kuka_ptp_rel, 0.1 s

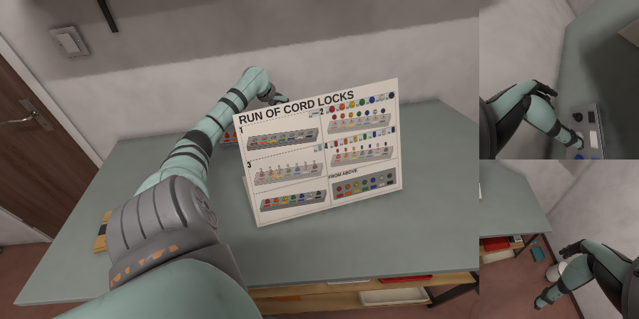R joints 104 82 -65 132 -129 103 -136, 429 -185 278, -1 0 -100, 100 0 -1, 81, tips 13 -10 103, 18 89 104, 3 90 105. L joints 24 65 14 68 85 -83 14, 509 628 82, 1 0 -100, -99 -17 -1, 60, tips 13 10 103, 13 -89 104, 5 -36 63. Torso joints 228. Base. Head 62 39. Camera 107 77 517, 26 68 -68, 88 -46 -13

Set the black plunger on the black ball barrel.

L: PTP_REL {A1 -1.44, A2 0.35, A3 -0.12, A4 2.49, A5 -2.55, A6 1.05, A7 1.05}
L: GRIP(47.5)
L: SET_thumb({thumb_x 0.0, thumb_y -5.1, thumb_z -0.9})
L: SET_index({index_x 0.0, index_y 5.1, index_z -0.5})
